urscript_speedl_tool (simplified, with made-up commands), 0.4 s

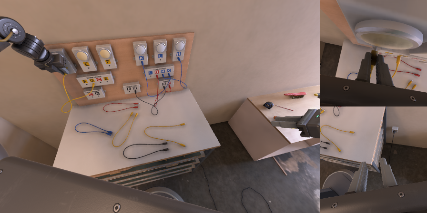R 474 412 266, -38 76 53, 81 -1 58, 25. L -537 395 584, -10 88 46, 98 -1 22, 11. Base. Head 12 50. Camera 745, 0 77 64, 100 0 0

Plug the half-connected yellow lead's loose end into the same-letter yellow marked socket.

right: speedl(in_tool([0.000, 0.000, 0.000, 0.00, 0.00, 0.00]), a=5)
right: rq_move(196)
left: speedl(in_tool([0.022, -0.002, 0.011, 0.00, 0.00, 0.00]), a=5)
left: rq_move(254)
set_base([0.000, 0.000, 0.000])
set_head([0.00, 0.00])
